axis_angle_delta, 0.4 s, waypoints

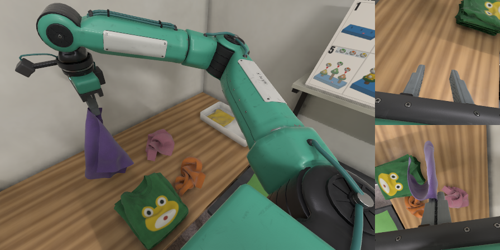R 586 -144 1155, 12 -1 -99, 99 -7 12, 2. L 553 239 952, 12 -71 -69, -99 -16 -1, 44. Base. Head -43 40. Camera 118 -57 1442, 56 -52 -64, -68 -73 0

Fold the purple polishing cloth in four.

right position: 0.5 8.3 -0.2; rotation: 0.02 0.38 0.93 1.3; gripper: 0.1
left position: -0.2 -1.3 0.1; rotation: -0.99 -0.11 0.08 7.2; gripper: 4.1
base: 0.0 0.0 0.0
